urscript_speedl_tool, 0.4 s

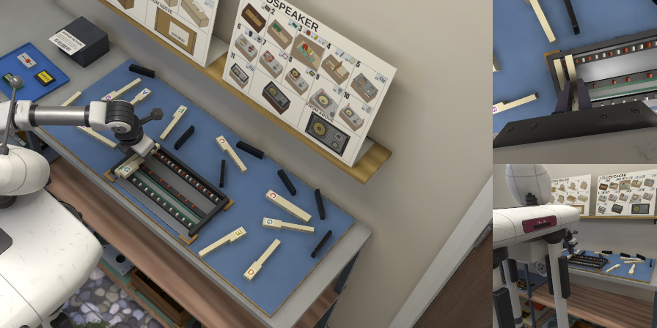R -174 1414 1033, 18 96 21, 77 0 -64, 11. Base. Camera 1480, 6 81 58, 100 -7 0

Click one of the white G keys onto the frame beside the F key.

speedl(in_tool([-0.009, 0.000, 0.029, 0.00, 0.00, 0.00]), a=5)
rq_move(254)
set_base([0.000, 0.000, 0.000])
